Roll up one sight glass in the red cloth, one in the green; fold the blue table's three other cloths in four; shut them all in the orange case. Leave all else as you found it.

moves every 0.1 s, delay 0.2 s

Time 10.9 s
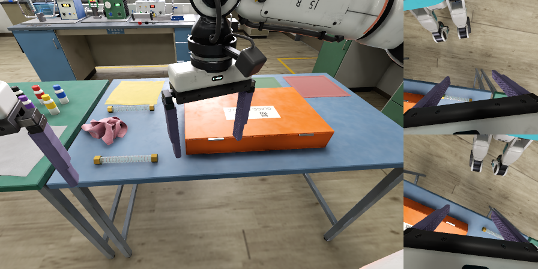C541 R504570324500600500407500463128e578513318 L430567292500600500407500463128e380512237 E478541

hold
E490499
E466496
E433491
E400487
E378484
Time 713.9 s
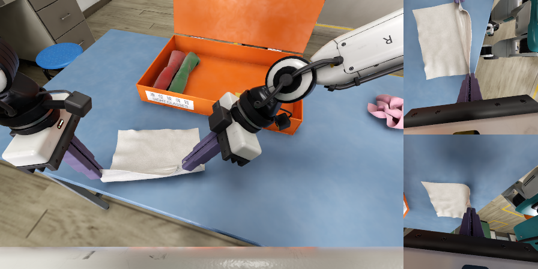C555 R491596299439578487509491401002e590497291 L442597294508599492509491401002e371527264 E500555

R498501520496500498500 L498501521496500500500e507497513
R498502520496500498500 L498502520496500499500e509495513
R498503519496500498500 L498503519496500499500e509499513
R498505518495500498500 L498504519496500500500
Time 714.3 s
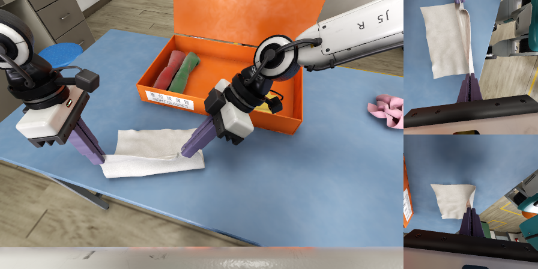C555 R491596307442579482509485402002e588502294 L441597303508599485509485402002e374527269 E500555

R499506518495500498500 L498506518495500500500
R499507517496500498500 L499507517495500500500
R498507517496500498500 L499506517496500500500
R498507515496500498500 L498506516497500500500
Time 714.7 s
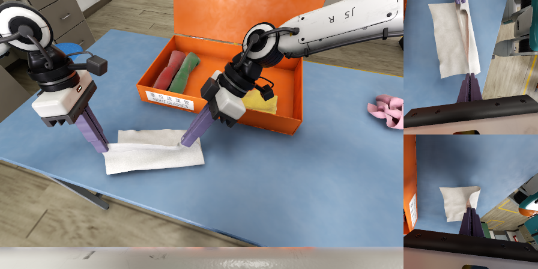C555 R490598315444579476509477403002e584507298 L440599311509597478509477403002e379527276 E500555

R499508514497500498500 L498507515497500499500
R499508513 L499508513
R499508512499500499500 L499508512499500500500
R499508510499500499500 L499508511
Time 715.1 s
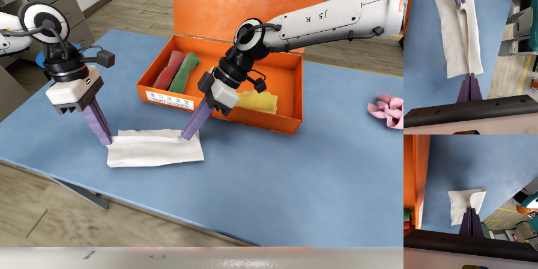C555 R489601322447580471509471405002e578513301 L439602318509596472509472405002e383529281 E500555

R499509510499500498500 L499508511
R499509509 L499508510500500500500
R499508508500499498500 L499508508499500500500
R499508507500499498500 L499508507
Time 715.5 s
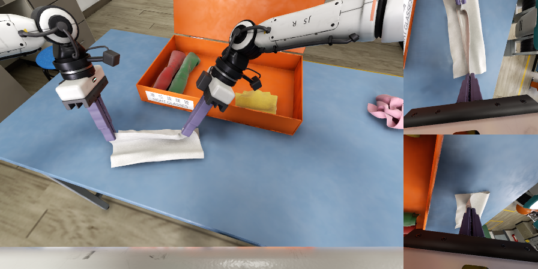C555 R489605327449580470508469405002e573518303 L439606324510595471508470405002e387531285 E500555

R500508506500500498500 L499507506
R500506505500500498500 L499506505
R500505503 L500505503
R500504502500499499500 L500503502
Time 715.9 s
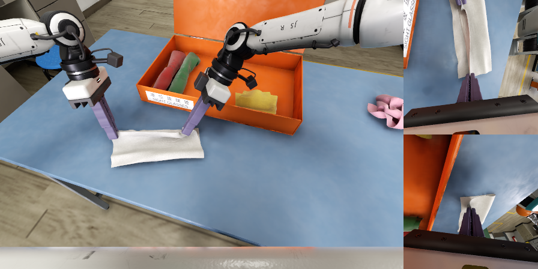C555 R489608330451581469508469405002e570520304 L439609326510595470509470405002e389532287 E500555

R500503501 L500502502
R500501501500500499500
hold
hold
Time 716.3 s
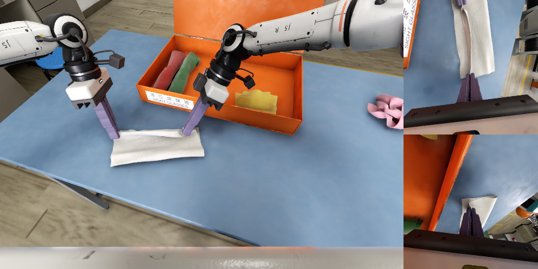C555 R488610331452582469509469405002e568521305 L439610328510595471509470405002e390533287 E500555

hold
hold
R500500500500500500510 L499500500499500500510
R500500500500500500509 L499500500500500500509
L500500500500500500500
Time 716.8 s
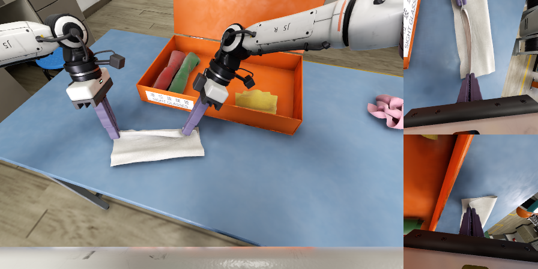C555 R488610331453582469508469405002e568521305 L439610328510595470509470405002e390533287 E500555

hold
hold
hold
R500500500500500500507 L500500500500500500507
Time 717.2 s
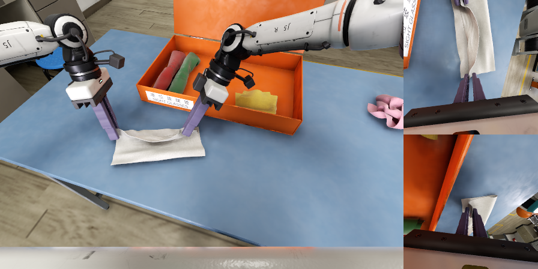C555 R488610331453582469508469405011e568521304 L439610328510595470509469405011e390533287 E500555

hold
R500499501500500500508 L500499500500500500508
R501498502 L500498501
R501497502501500500500 L500497503
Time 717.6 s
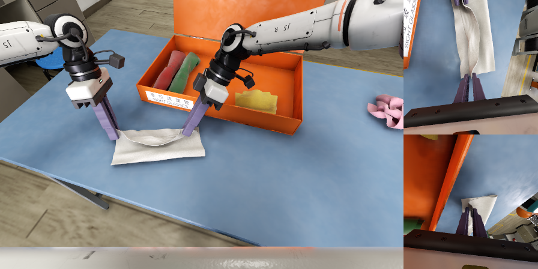C555 R489610331453582469508469405018e568521304 L439610328510595470509469405019e390533287 E500555

R500496503502500500500 L500496504501500500500
R500495504502500500505 L500495505502500500505
R501493505502500500500 L499494505502500500500
R503491504503500501503 L499492505503500500503
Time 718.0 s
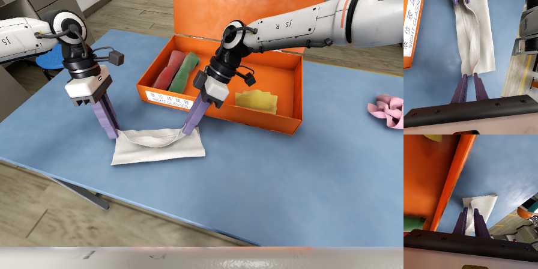C555 R489608333453583471508471405024e568520304 L439609329510595472509471405024e390532288 E500555

R505488502505500501500 L500489503505500500500
R506484500506500501503 L500487501506500501503
R507482498506500500500 L500487499506500501500
R508482498506500500500 L500486499507500501500e492489492
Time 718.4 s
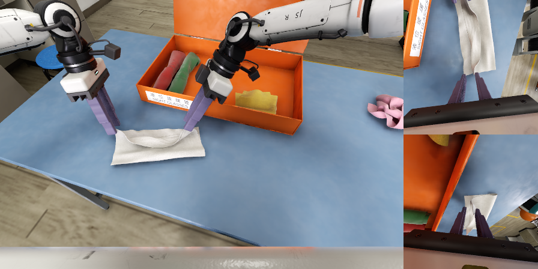C555 R491603334452584476509478403030e573514303 L438604331509597478509477403030e388530286 E500555

R508483498506500501500 L500486499507500500500
R507484498506500501500 L500488498506500500500
R505488498504500500500 L500491498504500500500
R503492499503500500500 L500494499502500500500
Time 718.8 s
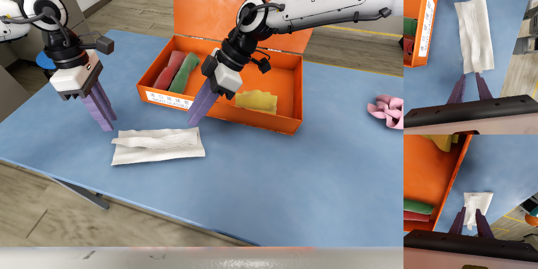C555 R494596333451586484508486401030e577508300 L438599330508599487509486401030e385527283 E500555

R502496499 L500497500
hold
R500500500
hold
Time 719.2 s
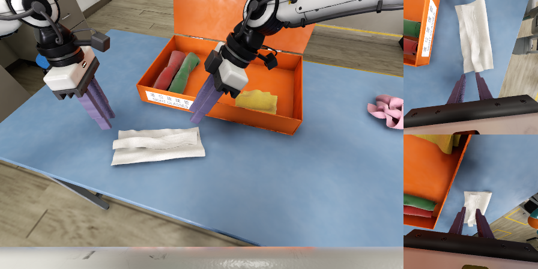C555 R495593332451586487508490401030e580503297 L438597330508599490509489401030e383526281 E500555

L500500500500500500491
L501501497501500500500
L502503493502500501482
L502505487503500501500
L502507482504500500491
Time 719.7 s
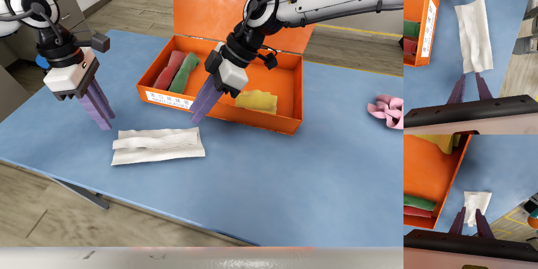C555 R495593332451586487508490401030e580503297 L439597329508599491509490401015e382526280 E500555

L503508479504500500500
L503508478504500500495
L503509479504500500500
L503509481503500501500
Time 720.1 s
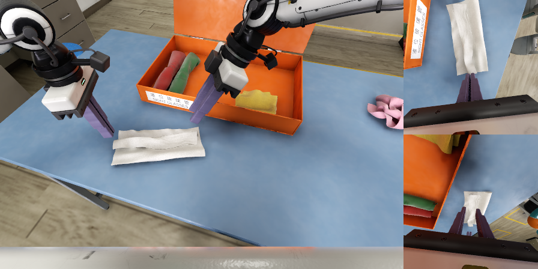C555 R495593332451586487508490401030e580504298 L440600321507600497509496400000e379527276 E500555

L503510486502500501500
L502511491
L501512494
L501512496
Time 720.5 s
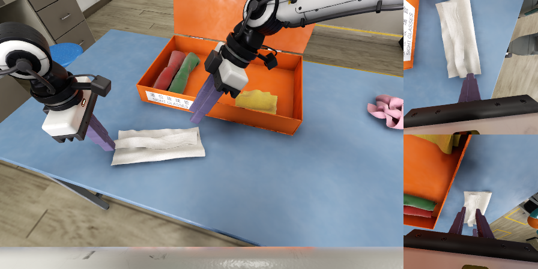C555 R495593332451586487508490401030e580504297 L441605314506600501509501400000e375529271 E500555

L501510498
L501509500
L500509501
L500508501
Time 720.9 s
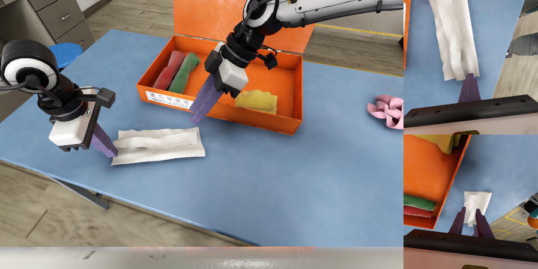C555 R495593332451586487508490401030e580503297 L442610313506600501509500400000e375531271 E500555

L500505502
L499502503e501498501
L499500505e500496501
L500498506
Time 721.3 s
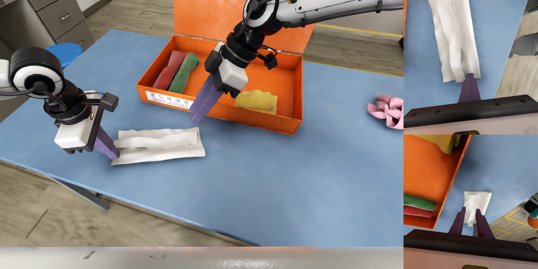C555 R495593332451586487508490401030e580503297 L441612313506600501509500400000e375531272 E500555

L501497506
L500497505
L500496505
L500496506
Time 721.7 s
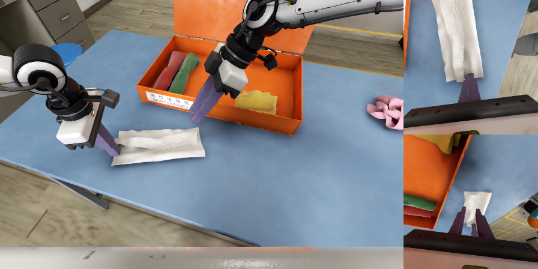C555 R495594332451586487508490401030e580504298 L441612316506600501509500400000e376531273 E500555

L500496507
L500497507
L500497507
L499498507
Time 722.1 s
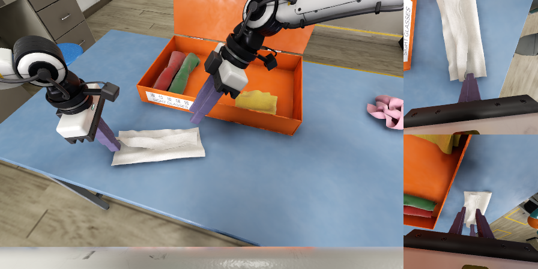C555 R495594332451586487508490401030e580504298 L441610318506600501509500400000e377530274 E500555

L500498508
L501499508
L501500509
L501500509
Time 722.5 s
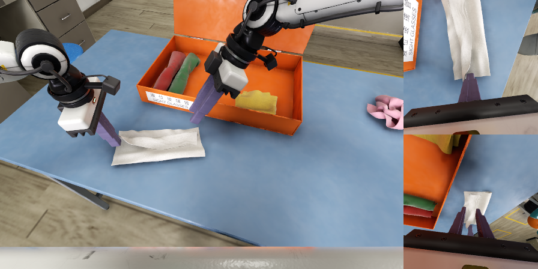C555 R495594332451586487508490401030e580504298 L441609322506600501509500400000e378530275 E500555

L501501509
L502502508
L503502508
L503502508
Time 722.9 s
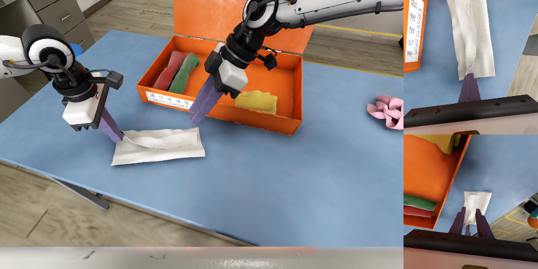C555 R495594332451586487508490401030e580504298 L442609325506600501509500400000e380530277 E500555

L502502507
L502501505
L501501503
hold
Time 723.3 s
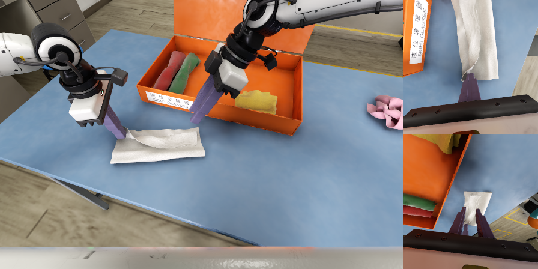C555 R495594332451586487508490401030e580504298 L443610328506600501509500400000e382531280 E500555

L500500501
hold
L500500500
R500500500500500500492
R500501499
R501502497501500501485
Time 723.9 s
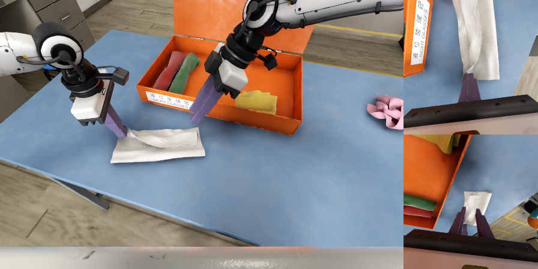C555 R495594332451586487508490401030e580504298 L443610329506600501509500400000e383531281 E500555

R502505493501500502500 L500500500500500499500
R503508488502500503493
R504512485503500504500 L500500500500500499500
R504513482503500505500 L501500501500500498500
